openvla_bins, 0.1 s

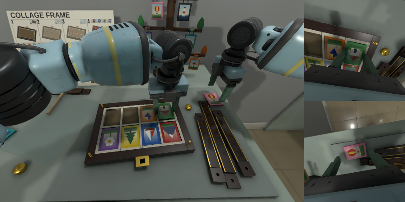R 259 -42 489, 0 71 70, 9 70 -71, 86. L 47 27 435, 0 71 70, 99 -9 8, 54. Base. Camera 372, 0 -71 -70

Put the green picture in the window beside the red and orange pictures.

128 131 130 128 128 128 199 128 128 128 128 128 128 116 128 128 128
